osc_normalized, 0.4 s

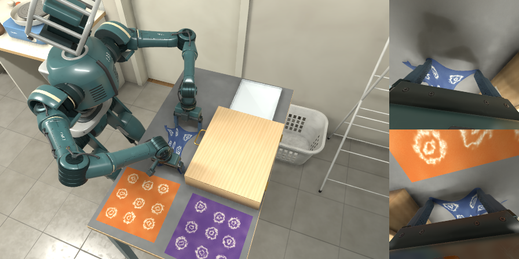R 441 -135 15, -1 20 -98, -100 -2 0, 104. L 430 79 14, 0 -20 -98, 100 2 0, 102. Base. Camera 827 -661 1091, -27 55 -79, 92 38 -5

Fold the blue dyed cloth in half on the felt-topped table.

[-0.033, 0.003, 0.000, 0.000, 0.000, 0.000, -0.95, -0.039, -0.001, -0.006, 0.000, 0.000, 0.000, -0.92, 0.003, 0.000, 0.000]
